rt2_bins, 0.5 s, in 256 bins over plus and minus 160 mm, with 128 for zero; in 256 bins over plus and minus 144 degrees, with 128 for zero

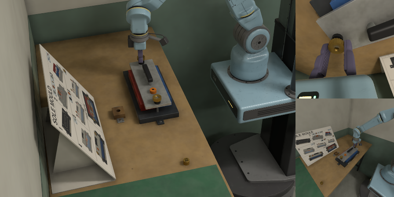R 506 7 91, 1 0 -100, 23 97 0, 28. Base. Camera 808 1521 1106, -16 -77 -62, -97 24 -4

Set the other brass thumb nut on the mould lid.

0 135 120 127 129 128 76 254 128 128 128
